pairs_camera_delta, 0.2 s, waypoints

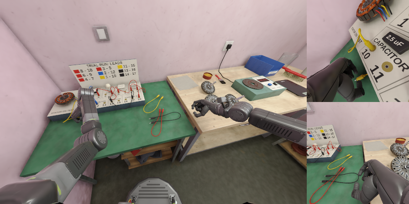R 230 57 605, -67 51 55, 4 -71 70, 11, tips 18 28 106, 17 66 108, 7 43 75, -10 40 66, -21 39 60. L -469 129 706, 13 79 60, 94 -29 17, 11, tips 18 -28 106, 18 -65 107, 6 -43 75, -10 -40 66, -21 -39 59. Base. Head 0 45. Camera 1458, 0 -70 -71

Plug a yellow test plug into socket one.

R: position x=+0 y=+0 z=+0 grip=+1 thumb thumb_x=+0 thumb_y=-1 thumb_z=+0 index index_x=+0 index_y=+0 index_z=+0 middle middle_x=-1 middle_y=+0 middle_z=+0 ring ring_x=+0 ring_y=+0 ring_z=+0 little little_x=+1 little_y=+0 little_z=+0 | L: position x=+1 y=+1 z=+1 rotation rx=-0.1 ry=+1.0 rz=+1.1 grip=+1 thumb thumb_x=+0 thumb_y=+0 thumb_z=+0 index index_x=+0 index_y=+0 index_z=+0 middle middle_x=+0 middle_y=+0 middle_z=+0 ring ring_x=+0 ring_y=+0 ring_z=+0 little little_x=+0 little_y=+0 little_z=+0 | head pan=-0.1 tilt=+0.0
